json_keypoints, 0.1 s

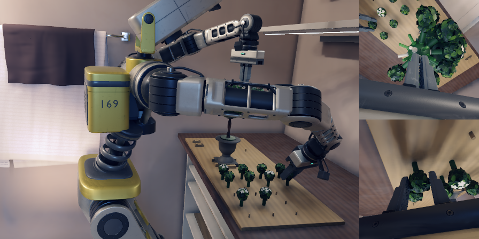R 534 -98 833, -9 56 -82, -99 -14 1, 33. L 426 74 1122, 0 0 -100, -39 92 0, 4. Base. Camera -163 -886 1255, 33 91 -25, 94 -33 6
{"right": {"points": [544.3, -165.9, 932.0, 560.4, -94.4, 833.3, 507.5, -102.0, 833.6]}, "left": {"points": [425.9, 74.4, 1242.0, 421.5, 85.1, 1121.9, 430.9, 63.2, 1122.0]}, "base": [0.0, 0.0, 0.000]}

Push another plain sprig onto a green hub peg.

{"right": {"points": [547.6, -165.2, 939.9, 563.4, -93.6, 841.4, 512.3, -100.8, 841.4]}, "left": {"points": [426.1, 74.7, 1242.1, 422.5, 83.7, 1122.1, 430.4, 65.3, 1122.2]}, "base": [0.1, 0.0, 0.000]}
